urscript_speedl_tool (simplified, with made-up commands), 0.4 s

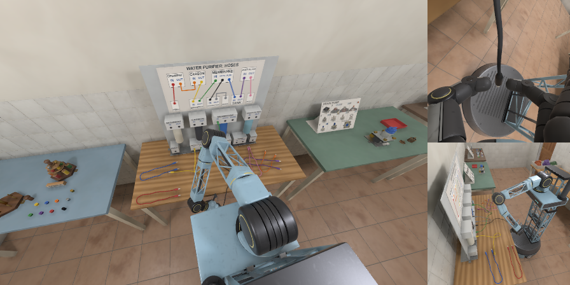R 70 1187 316, 71 70 7, 52 -45 -72, 25, tips 0 -25 158, 30 125 157, 0 23 160, -30 125 157. Base. Head -16 50. Camera 1893, 0 77 64, 100 0 0

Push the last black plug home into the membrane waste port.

speedl(in_tool([0.016, 0.000, 0.028, -0.02, -0.01, 0.01]), a=5)
rq_move(214)
set_thumb([0.000, 0.000, 0.000])
set_index([0.000, 0.000, 0.000])
set_middle([0.000, 0.000, 0.000])
set_ring([0.000, 0.000, 0.000])
set_base([0.000, 0.000, 0.000])
set_head([0.00, 0.00])
